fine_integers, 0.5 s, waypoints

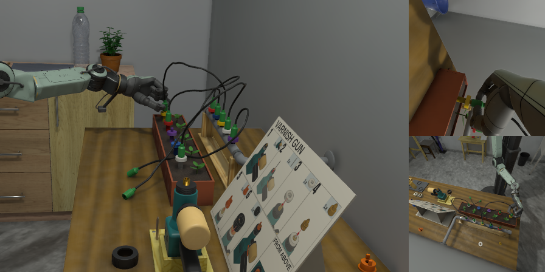R 118 685 113, 76 49 -42, -48 87 13, 3, tips 20 40 128, 24 69 130, 8 54 75, -14 51 68. Base. Camera 1332 -272 564, -69 64 -33, 66 74 7
11762,68460,11316,-4350,19915,4499,303,1972,3963,12807,2440,6947,13014,822,5404,7525,-1425,5132,6764,0,0,0

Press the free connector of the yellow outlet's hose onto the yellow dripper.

11824,68414,9336,-4390,19934,4433,0,2353,5470,12087,2720,5481,12195,820,5364,7597,-1428,5139,6766,-12,0,0
